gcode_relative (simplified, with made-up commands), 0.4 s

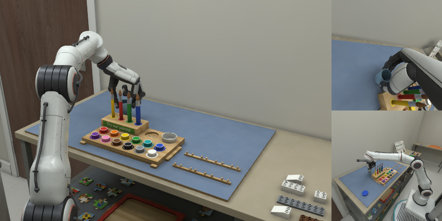R 713 145 83, -1 1 -100, 64 -77 -1, 42, tips 20 33 176, 34 95 179, 9 96 178, -14 57 86, -30 57 78. Base. Camera -509 -580 677, 84 37 -41, 41 -91 1

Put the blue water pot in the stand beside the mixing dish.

G91 G1 X-12.9 Y-20.2 Z80.0 A-0.1 B-0.1 C5.7 S27.2
M100 (ring) -0.8 1.2 -4.5
M100 (little) -0.8 1.4 -3.7
